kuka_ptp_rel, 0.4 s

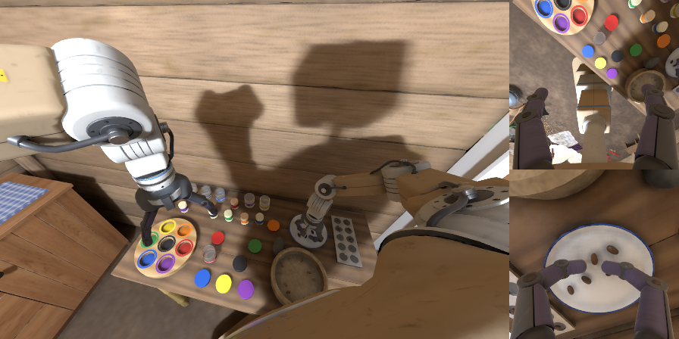R joints 37 59 -77 85 -53 -21 90, 272 -434 22, 0 0 -100, 97 26 0, 18, tips 0 -18 130, 0 17 131. L joints 120 -14 -104 78 -75 32 -87, 347 -16 390, 0 0 -100, 0 -100 0, 126, tips 0 75 146, 0 -74 147. Torso joints 670. Base. Head -32 42. Camera 86 -48 746, 63 -39 -67, -53 -85 0

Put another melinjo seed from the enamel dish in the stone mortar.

R: PTP_REL {A1 -0.89, A2 -1.98, A3 -0.58, A4 -3.98, A5 2.21, A6 0.87, A7 -3.14}
R: GRIP(18.4)
L: PTP_REL {A1 0.01, A2 0.05, A3 0.07, A4 0.13, A5 -0.01, A6 -0.06, A7 0.09}
